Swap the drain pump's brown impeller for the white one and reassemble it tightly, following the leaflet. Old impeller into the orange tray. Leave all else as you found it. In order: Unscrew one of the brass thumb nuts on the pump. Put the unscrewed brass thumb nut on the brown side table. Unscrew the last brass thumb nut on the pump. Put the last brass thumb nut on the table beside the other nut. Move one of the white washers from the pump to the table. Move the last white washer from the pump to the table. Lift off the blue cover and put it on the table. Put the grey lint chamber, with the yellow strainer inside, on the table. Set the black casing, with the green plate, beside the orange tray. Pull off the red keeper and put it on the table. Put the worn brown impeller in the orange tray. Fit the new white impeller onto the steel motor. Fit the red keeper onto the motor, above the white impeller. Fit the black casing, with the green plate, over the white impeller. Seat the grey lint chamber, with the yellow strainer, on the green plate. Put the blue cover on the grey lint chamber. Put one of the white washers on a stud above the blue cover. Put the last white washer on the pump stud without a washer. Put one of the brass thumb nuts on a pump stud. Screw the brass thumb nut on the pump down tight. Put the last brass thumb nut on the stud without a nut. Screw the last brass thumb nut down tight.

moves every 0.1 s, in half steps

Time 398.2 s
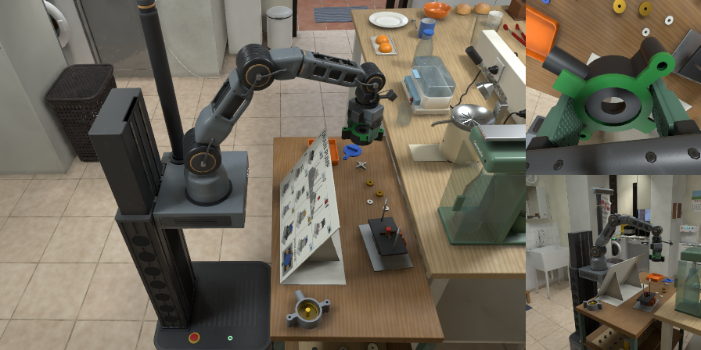C544 R569710518500600499557499418071e488639500

R456510619503588499500
R448526609502576501500
R436546592502560501500
R425564576503546499500
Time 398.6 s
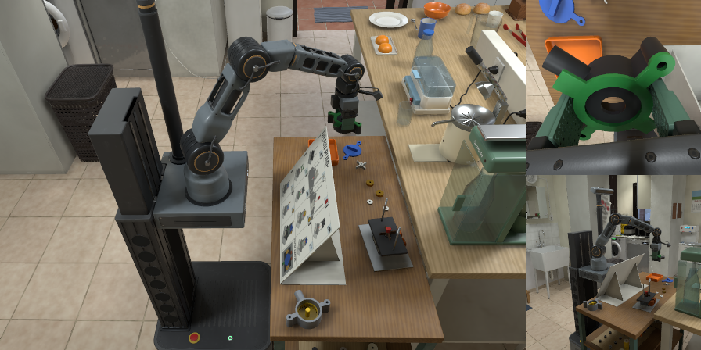C544 R557717539500600499510499400071e484638508

R418578555503526499500
R415586539502512501500
R414590529
R413590526
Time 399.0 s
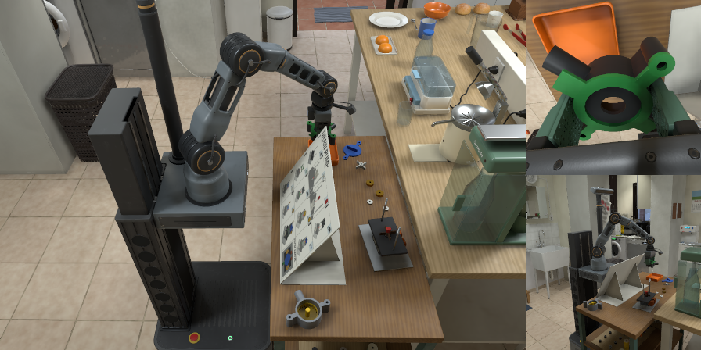C544 R539735548500600500501500400071e479636512

R414590524
R416590525
R420588523
R430584522
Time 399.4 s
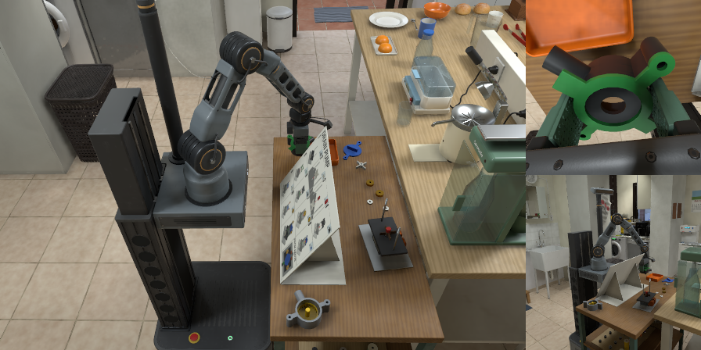C544 R523752552500600500501500400071e478638519

R455574512
R481562504
R497544501
R500528500
